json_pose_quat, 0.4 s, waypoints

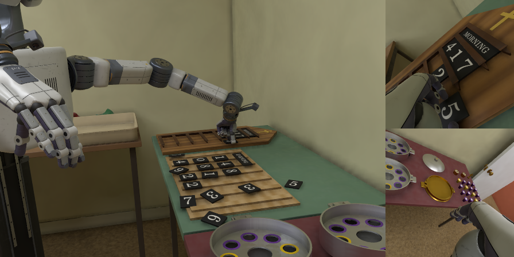R 516 -352 323, 0 0 -100, 100 0 0, 96, tips 15 -12 123, 21 106 124, 4 106 125, -13 107 122, -28 104 102. L 418 736 17, 0 0 -100, 59 -81 0, 26, tips 16 -19 107, 17 -74 108, 6 -45 64, -10 -42 58, -22 -42 52. Base. Camera 959 -744 488, -43 87 -25, 90 43 -5
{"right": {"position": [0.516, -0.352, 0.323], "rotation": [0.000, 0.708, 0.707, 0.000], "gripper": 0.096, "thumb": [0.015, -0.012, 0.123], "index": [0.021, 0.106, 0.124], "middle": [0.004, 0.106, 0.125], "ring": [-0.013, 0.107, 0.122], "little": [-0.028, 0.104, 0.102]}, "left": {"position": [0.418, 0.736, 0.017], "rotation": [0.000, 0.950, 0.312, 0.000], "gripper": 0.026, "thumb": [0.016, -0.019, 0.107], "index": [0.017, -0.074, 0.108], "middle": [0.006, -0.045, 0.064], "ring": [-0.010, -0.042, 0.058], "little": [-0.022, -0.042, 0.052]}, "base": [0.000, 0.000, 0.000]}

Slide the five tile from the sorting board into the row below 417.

{"left": {"position": [0.416, 0.737, 0.014], "gripper": 0.023, "thumb": [0.016, -0.020, 0.107], "index": [0.017, -0.072, 0.108]}}
